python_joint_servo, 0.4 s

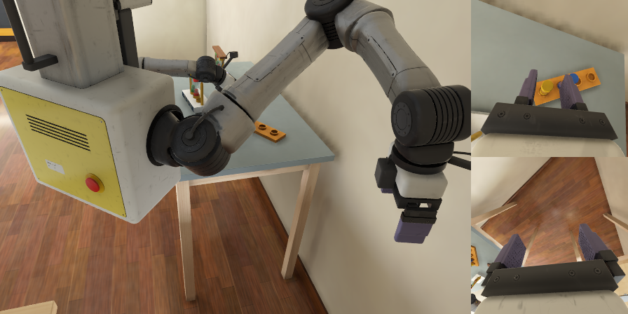R joints 130 23 63 123 63 79 -77, 37 -607 308, 9 -12 -99, -96 -27 -6, 94. L joints 80 20 -86 84 -131 41 39, 679 -39 148, 64 -53 -55, -64 -77 0, 42. Torso joints 268. Base. Camera -409 -503 658, 75 32 -58, 42 -90 5
right.servo_j([2.272, 0.396, 1.106, 2.141, 1.104, 1.371, -1.349])
right.gripper.move(0.094)
left.servo_j([1.402, 0.348, -1.494, 1.474, -2.286, 0.709, 0.688])
left.gripper.move(0.042)
torso.move(0.268)
base.move(0.000, 0.000, 0.000)

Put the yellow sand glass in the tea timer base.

right.servo_j([2.271, 0.395, 1.106, 2.142, 1.104, 1.371, -1.349])
left.servo_j([1.348, 0.310, -1.500, 1.396, -2.317, 0.652, 0.666])
